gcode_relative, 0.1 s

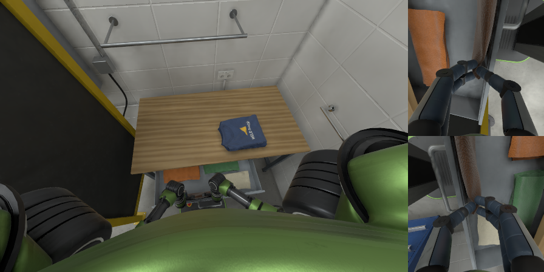R 174 -86 815, 16 5 -99, 99 -1 16, 0, tips 0 -9 146, 12 6 147, -12 7 147. L 175 109 814, 18 -9 -98, -98 1 -18, 0, tips 0 9 144, 12 -6 147, -12 -7 144. Base. Head -8 62. Camera 94 -9 1806, 46 -6 -88, -14 -99 0

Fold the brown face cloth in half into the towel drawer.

T1 G91 G1 X4.8 Y-0.6 Z-5.4
T2 G91 G1 X4.8 Y-0.1 Z-5.5 A0.0 B0.3 C0.0 S0.0
